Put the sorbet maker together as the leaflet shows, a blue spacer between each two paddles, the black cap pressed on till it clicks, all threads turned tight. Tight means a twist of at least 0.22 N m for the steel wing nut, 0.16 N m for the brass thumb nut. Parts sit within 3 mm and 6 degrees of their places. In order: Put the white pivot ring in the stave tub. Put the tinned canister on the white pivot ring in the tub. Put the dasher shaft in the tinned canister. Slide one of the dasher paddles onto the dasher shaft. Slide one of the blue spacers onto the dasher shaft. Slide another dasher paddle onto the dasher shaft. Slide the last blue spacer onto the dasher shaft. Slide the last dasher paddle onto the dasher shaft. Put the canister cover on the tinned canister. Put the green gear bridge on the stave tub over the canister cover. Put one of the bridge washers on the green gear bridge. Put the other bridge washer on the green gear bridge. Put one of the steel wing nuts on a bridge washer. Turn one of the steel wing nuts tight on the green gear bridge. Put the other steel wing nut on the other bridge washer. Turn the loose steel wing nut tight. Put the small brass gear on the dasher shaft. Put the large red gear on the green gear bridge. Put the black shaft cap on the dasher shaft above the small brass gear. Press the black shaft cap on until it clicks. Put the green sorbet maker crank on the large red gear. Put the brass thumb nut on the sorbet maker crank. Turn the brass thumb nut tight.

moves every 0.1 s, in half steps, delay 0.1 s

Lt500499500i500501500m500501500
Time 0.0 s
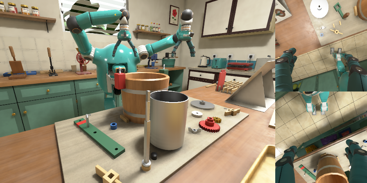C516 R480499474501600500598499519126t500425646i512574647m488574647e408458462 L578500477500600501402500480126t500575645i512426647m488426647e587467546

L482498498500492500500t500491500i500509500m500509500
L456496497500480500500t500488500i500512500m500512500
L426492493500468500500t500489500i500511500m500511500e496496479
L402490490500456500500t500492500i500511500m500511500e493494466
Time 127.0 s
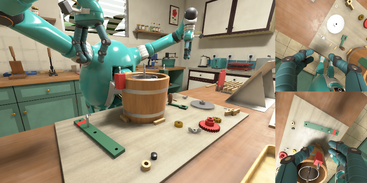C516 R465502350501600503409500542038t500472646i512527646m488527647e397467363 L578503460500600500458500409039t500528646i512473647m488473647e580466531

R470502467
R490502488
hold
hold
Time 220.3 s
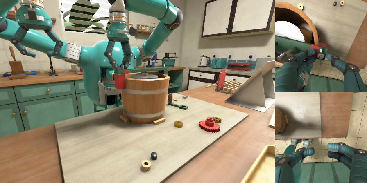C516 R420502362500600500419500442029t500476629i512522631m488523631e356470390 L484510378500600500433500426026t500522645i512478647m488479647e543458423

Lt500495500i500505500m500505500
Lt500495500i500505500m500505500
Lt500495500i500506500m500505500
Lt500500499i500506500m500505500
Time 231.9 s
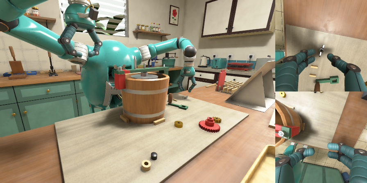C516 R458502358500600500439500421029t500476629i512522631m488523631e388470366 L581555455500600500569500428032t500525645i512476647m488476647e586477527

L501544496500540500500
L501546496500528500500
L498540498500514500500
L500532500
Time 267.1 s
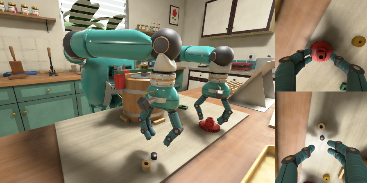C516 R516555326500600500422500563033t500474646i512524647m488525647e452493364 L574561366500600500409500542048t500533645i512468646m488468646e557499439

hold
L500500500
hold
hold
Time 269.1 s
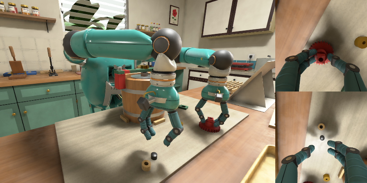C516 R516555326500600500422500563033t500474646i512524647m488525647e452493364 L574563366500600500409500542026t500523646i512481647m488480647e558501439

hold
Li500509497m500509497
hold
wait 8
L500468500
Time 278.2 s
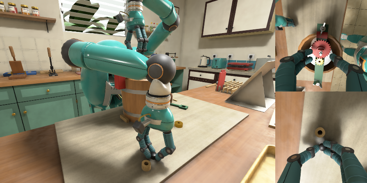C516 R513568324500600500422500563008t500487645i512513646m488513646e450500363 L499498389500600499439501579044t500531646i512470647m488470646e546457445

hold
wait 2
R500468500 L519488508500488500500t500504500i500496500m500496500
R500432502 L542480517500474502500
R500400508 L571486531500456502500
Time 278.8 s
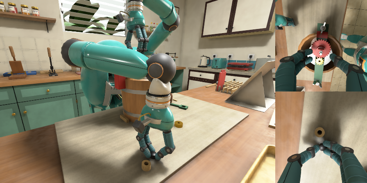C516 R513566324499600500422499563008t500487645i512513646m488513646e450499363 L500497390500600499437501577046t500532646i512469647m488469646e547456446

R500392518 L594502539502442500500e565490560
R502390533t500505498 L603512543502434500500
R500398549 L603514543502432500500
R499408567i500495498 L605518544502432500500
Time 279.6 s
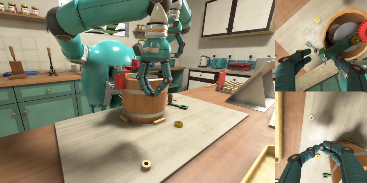C516 R514525345500600500422501563008t500488645i512513646m488513646e441476363 L542501407499600499400499498052t500535646i512466647m488466646e573457473

R499438596 L591554537500434498500
R501438596500500502500 L572576529502440498500
R501438598 L553594521502446500500e524530533
R501438598 L530606512500456500500e520532520
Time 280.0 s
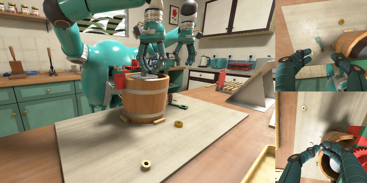C516 R514511366500600499422501563008t500488645i512512646m488513646e440467366 L560512415500600500413500451052t500535646i512466647m488466646e581463486

R499438598 L513610507500466500500e517534507
R500446600 L504614503500470500500e513536495
R501460598 L500612500500472500500e512538490
R501498576 L498596500500478500500e509532487
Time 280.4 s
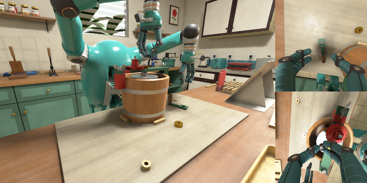C516 R514497388500600500422500563008t500488645i512512646m488513646e443458372 L565536417500600500431500428052t500535646i512466647m488466646e585470488

R500530549 L498572500500484500500
R498530522 L498540498
R499512506 L500514498498496500500
hold
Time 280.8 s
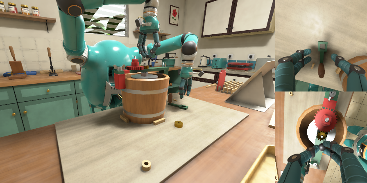C516 R514500400500600500422500563008t500488645i512512646m488513646e446457374 L565552417500600501440501420052t500535646i512466647m488466646e586476485

L502498502500500500500
hold
hold
hold
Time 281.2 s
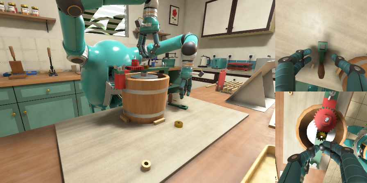C516 R514500400500600500422500563008t500488645i512512646m488513646e446457373 L565552417500600500441500420052t500535646i512466647m488466646e586476486

hold
R495504493
R489508485
R486510481
R487508481
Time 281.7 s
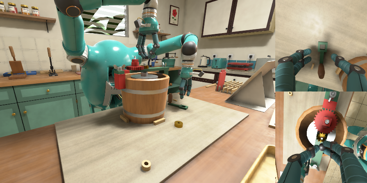C516 R513501398500600500422500563008t500488645i512512646m488513646e444458372 L565552417500600500441500420052t500535646i512466647m488466646e586476486

R490506488
R495504493
R498506498
R500510500
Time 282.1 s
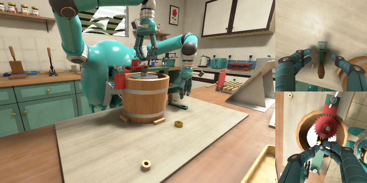C516 R511502395500600500422500563008t500488645i512512646m488513646e442459371 L565552417500600500441500420052t500535646i512466647m488466646e586476486

R500512500
R500512500
R500512500
R500512500
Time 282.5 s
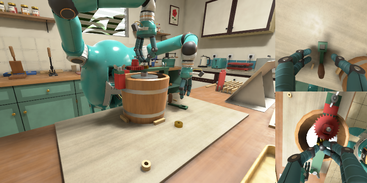C516 R511505395500600500422500563008t500488645i512512646m488513646e442460370 L565552417500600500441500420052t500535646i512466647m488466646e586476486

hold
hold
hold
R500502500
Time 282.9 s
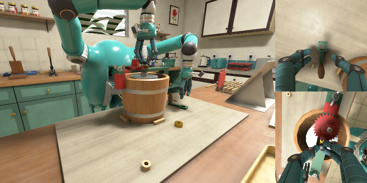C516 R511506395500600500422500563008t500488645i512512646m488513646e442460370 L565552417500600500441500420052t500535646i512466647m488466646e586476486

R500506500
hold
hold
hold
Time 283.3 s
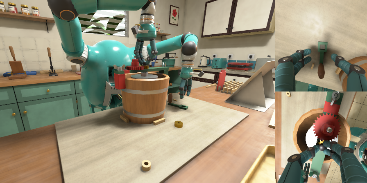C516 R511507395500600500422500563008t500488645i512512646m488513646e442461370 L565552417500600500441500420052t500535646i512466647m488466646e586476486

Rt500502499i500497499m500497499
Rt500501500i500499500m500499500
Rt500499500i500502500m500502500
Rt500498500i500503500m500503500
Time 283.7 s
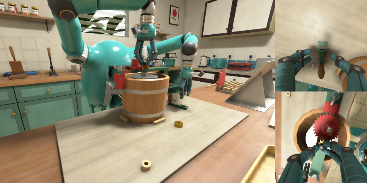C516 R511507395500600500422500563009t500486645i512513646m488513646e442461370 L565552417500600500441500420052t500535646i512466647m488466646e586476486

Rt500496500i500504500m500504500
Rt500491500i500508500m500508500
hold
hold
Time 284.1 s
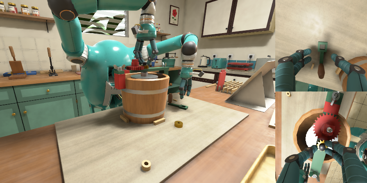C516 R511507395500600500422500563021t500480645i512519646m488519646e442461370 L565552417500600500441500420052t500535646i512466647m488466646e586476486

hold
hold
R500496500
R500488500
R500482500
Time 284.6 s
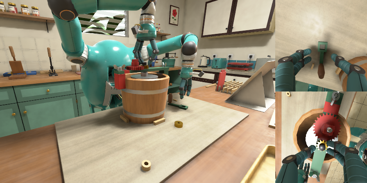C516 R511507395500600500422500563028t500477645i512522646m488522646e442461370 L565552417500600500441500420052t500535646i512466647m488466646e586476486

R500476500
R490480508
R473490523
R469500524
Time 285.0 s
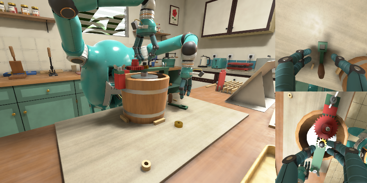C516 R510502396500600500422500563028t500477645i512522646m488522646e441459370 L565552417500600500441500420052t500535646i512466647m488466646e586476486

R483504513
R497506504
R500508500
R500510500
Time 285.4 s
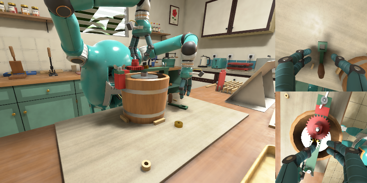C516 R506503399500600500422500563028t500477645i512522646m488522646e439458370 L565552417500600500441500420052t500535646i512466647m488466646e586476486

R500510500
R500512500
R500516500t500499501
R498516498
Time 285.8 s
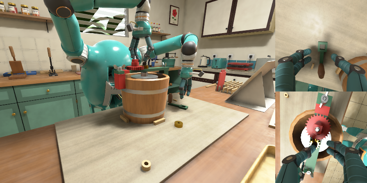C516 R506504399501600500422501563027t500478645i512522646m488522646e439459370 L565552417500600500441500420052t500535646i512466647m488466646e586475486

Rt500497502
hold
Rt500496502
hold
Rt500495503 L501514494
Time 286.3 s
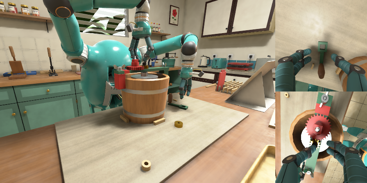C516 R506504399502600499422502563026t500479644i512522646m488522646e438459369 L565552417500600500441500420052t500535646i512466647m488466646e586476486

L502538488500502500500
R500508498t500495503e504496503 L503554486500504500500
R500498498t500494502 L502556488
R500486498t500495502 L502548492
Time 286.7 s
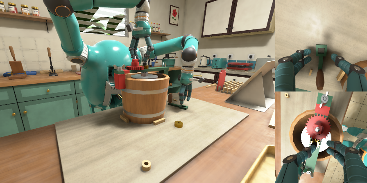C516 R506504399501600500422501563028t500477646i512522646m488522646e438458370 L565560415500600500439500421052t500535646i512466647m488466646e586479483

R500472500t500498500 L500540498
R500472502t500502499 L500524500
R500486500t500503498 L500510502
hold
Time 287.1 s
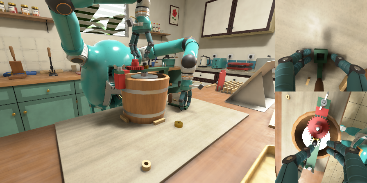C516 R506499399500600500422500563030t500474646i512522646m488522646e438456371 L565567414500600500439500421052t500535646i512466646m488466646e586483481

hold
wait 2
L500502500t500495500i500505500m500505500
L500500500
Lt500495500
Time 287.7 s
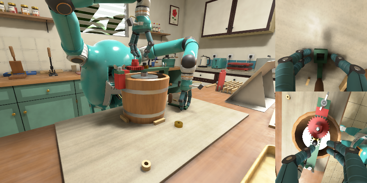C516 R506499399500600500422500563029t500476645i512522646m488522646e439456371 L565567415500600500439500421051t500534646i512466646m488467646e586483481

Lt500495500i500505500m500504500
Lt500495500i500505500m500505500
L500500500t500495500i500505500
Lt500495500i500505500m500504500
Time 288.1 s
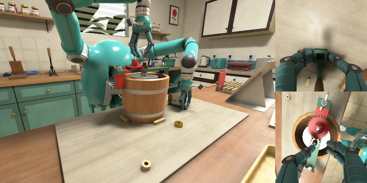C516 R506499399500600500422500563029t500476645i512522646m488522646e439456371 L565567414500600500439500421039t500528646i512471647m488473646e586483481

Lt500495500i500505500m500499500
Lt500500499i500505500m500499500
Lt500495498i500503499m500504499
L500500500t500486495i500510497m500511497
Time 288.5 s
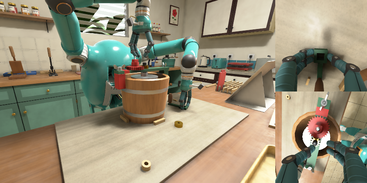C516 R506499399500600500422500563029t500476645i512522646m488522646e438456371 L565567414500600500439500421034t500525646i512474647m488473647e587483481

Lt500477491i500517494m500517495
R498496500 L500498500t500476491i500518494m500518495
R491474494 L500484500i500518494
R479454483 L500464500t500478491
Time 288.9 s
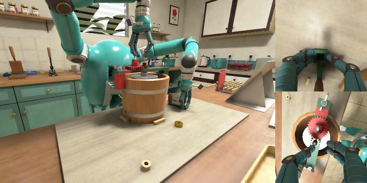C516 R506498399500600500422500563029t500476645i512522646m488522646e438456371 L565567415500600500439500421030t500522645i512475646m488475646e587483481

R453460462 L500434500m500518494
R428482441 L500408500e493456517
R416502430 L498390498e489448516
R412514429 L500380498
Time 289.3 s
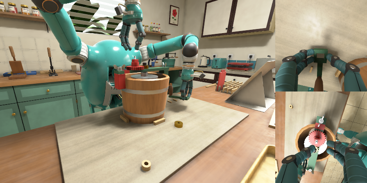C516 R494492389500600500422500563029t500476645i512522646m488522646e428456369 L565551415500600500439500421030t500522645i512475646m488475646e586477484

R414520430 L500378500
R416524430e408526492 L500380502
R418524432502500500500e408524500 L500380500
R416524432 L495382497502498500500
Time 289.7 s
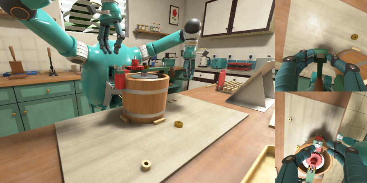C516 R475496374500600500422501563029t500476645i512522646m488522646e408462365 L565524415500600499439499421030t500522645i512475646m488475646e583467487

R416522430 L471392490502486500500
R418522430 L442406482502472500500e463450470
R430520441 L414436472502458500500
R446516456 L395462466500450500500
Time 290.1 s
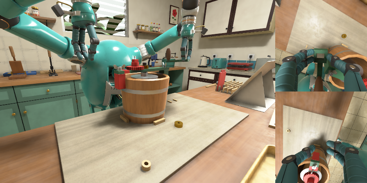C516 R457501359500600500422500563029t500476645i512522646m488522646e389468367 L557502412500600500451500413030t500522645i512475646m488475646e578458484

R470508476 L389478465500446500500
R489502492 L387480465500444500500
L387482465502442502500e433460446
L385482464500442502500e425460448
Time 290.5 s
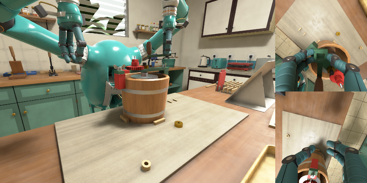C516 R452502354500600500422500563029t500476645i512522646m488522646e383470369 L533497404501600500490500401030t500522645i512475646m488475646e566450472

L387480465500444502500e425472446
L385480464500444502500e426488440
L387482465500444502500e420490443
L391488466500446502500e421498445
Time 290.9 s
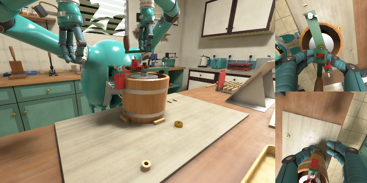C516 R452502354500600500422500563029t500476645i512522646m488522646e383470369 L508493396500600500532500405030t500522645i512475646m488475646e550443460

L411504474500456500500e440506455
L440520482500470500500
L469520490500484502500
hold
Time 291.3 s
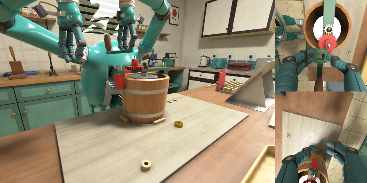C516 R451502354500600500422500563029t500476645i512522646m488522646e383470369 L491495391501600500557500418030t500522645i512475646m488475646e536444450

hold
hold
hold
L517504497500500502500
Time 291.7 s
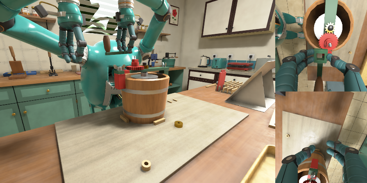C516 R452502355500600500422500563029t500476645i512522646m488522646e383470369 L490495391500600500558500418030t500522645i512475646m488475646e535444450

L536510493497500504500
L544512493497500505500
L538510493
L527506495500502502500t500479492m500519493
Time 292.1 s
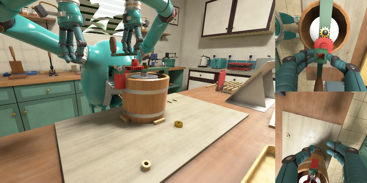C516 R452502354500600500422500563029t500476645i512522646m488522646e383470369 L498497390497600499558501418030t500522645i512475646m488475646e541445451

L515504497500502502500
L506506499
L502510500
L500510500
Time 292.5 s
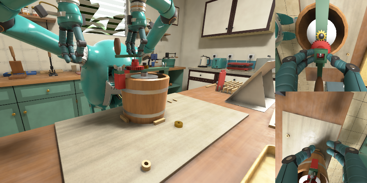C516 R452502355500600500422500563029t500476645i512522646m488522646e383470369 L500499389496600499557501418030t500523645i512475646m488475646e544447451

L498510500
L498512500
L500512500
hold
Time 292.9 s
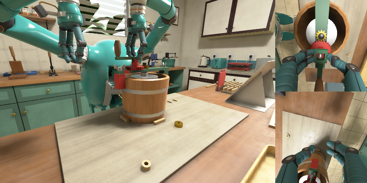C516 R452502355500600500422500563029t500476645i512522646m488522646e383470369 L500501389496600499557501418030t500523645i512476646m488476646e544448451

L500506500
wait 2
L502506500500496500500
L504506503500492500500
L502506502502490500500
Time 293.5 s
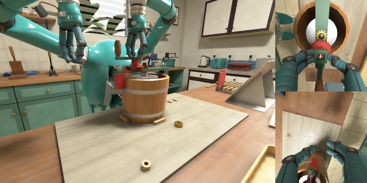C516 R452502355500600500422500563029t500476645i512522646m488522646e383470369 L500501389496600499558501419030t500523645i512476646m488476646e545448451

L499506504502492500500
L498506502
L496506499500500498500
L496504497500506498500
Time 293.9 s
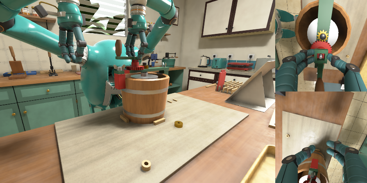C516 R452502354500600500422500563029t500476645i512522646m488522646e383470369 L500501390496600499562502422030t500523645i512476646m488476645e545448451

L499504496500512500500
R500500498 L501506496498516500500
L505500497498514500500
L506498499500510500500
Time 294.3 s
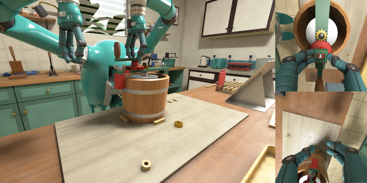C516 R452502354500600500422500563029t500476645i512522646m488522646e383470369 L500502389496600499556501417030t500523645i512476646m488476646e544448450

L506498499
L504500501500498500500
L504500503500492500500
L502500502500490500500
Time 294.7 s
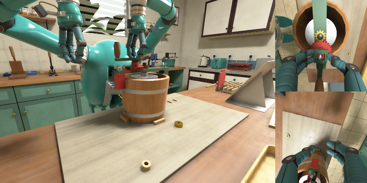C516 R452502354500600500422500563029t500476645i512522646m488522646e383470369 L500502389496600499553502415030t500523645i512476646m488476646e545449450

L500500500500492500500
hold
L500498500500498500500
hold
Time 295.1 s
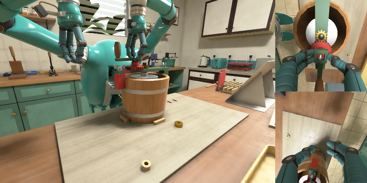C516 R452502354500600500422500563029t500476645i512522646m488522646e383470369 L500502389496600499557502418030t500523645i512476646m488476646e545448451

hold
L500502500
L500506500
hold
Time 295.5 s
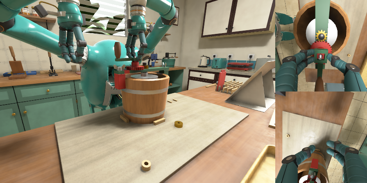C516 R452502354500600500422500563029t500476645i512522646m488522646e383470369 L500502389496600499557501418030t500523645i512476646m488476646e545448451

hold
hold
L500504500500494500500
L500506500500490500500
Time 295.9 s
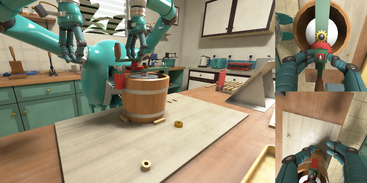C516 R452502354500600500422500563029t500476645i512522646m488522646e383470369 L500503389496600499558501418030t500523645i512476646m488476646e545449451

L500504500
hold
hold
Lt500488496i500509498m500509498
L502498500t500501500i500501500m500501500
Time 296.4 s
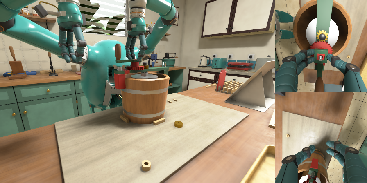C516 R452502354500600500422500563029t500476645i512522646m488522646e383470369 L500503389497600499561501421030t500523645i512476646m488476646e545448451

Lt500502500i500499500m500499500
L500496500500498500500t500503500i500498500m500498500
Lt500503500i500496500m500497500
L500492500t500508500i500492500m500492500
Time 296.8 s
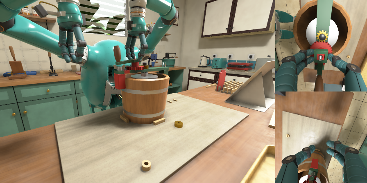C516 R452502354500600500422500563029t500476645i512522646m488522646e383470369 L500503389497600499561501421035t500526645i512474646m488474646e545448451

L500468500i500494500m500494500
L504444499500502500500
L525440489498514500500
L550456475498528498500
